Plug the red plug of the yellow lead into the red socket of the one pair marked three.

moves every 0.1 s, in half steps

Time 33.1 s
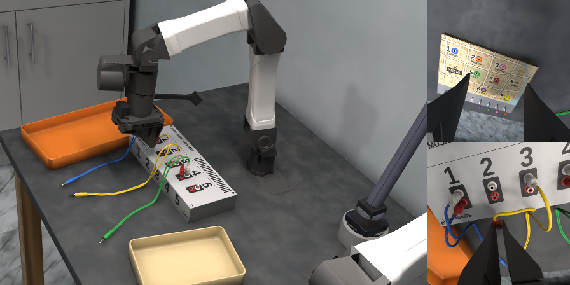C534 R492705532496600497547499412010 L564698375500600501552501415075

hold
hold
R481506486497498501500
R463514475495500504500
R447528468
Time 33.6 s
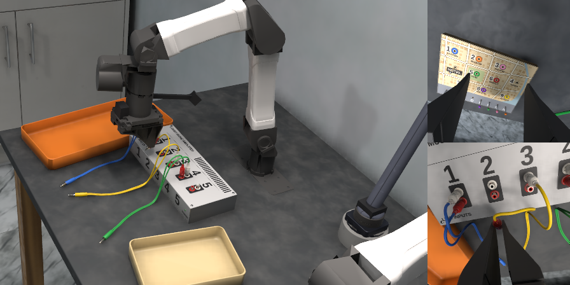C534 R491705531496600497547499412010 L564698375500600501552501415075

R438540463492500505500
R453556469493502503500
R475566480495502501500
R495562492498502499500
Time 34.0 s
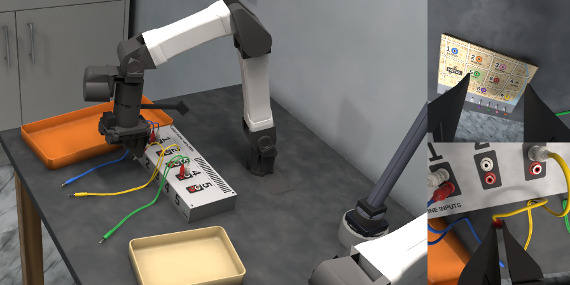C534 R484711528496600495547498412010 L564698375500600501552501415075

R517556503500502496500
R534534514502500489500
R544512520505498489500
R556498527505498484500
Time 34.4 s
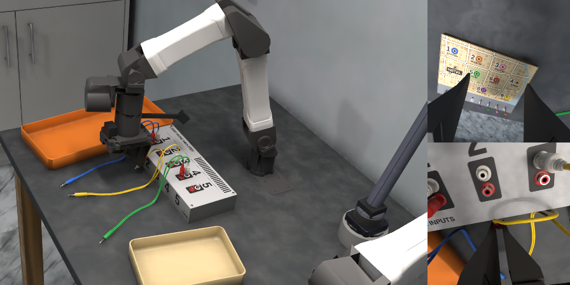C534 R486717529497600496547498412010 L564698375500600501552501415075

R572494532507496481500
R572492532508498479500
hold
hold
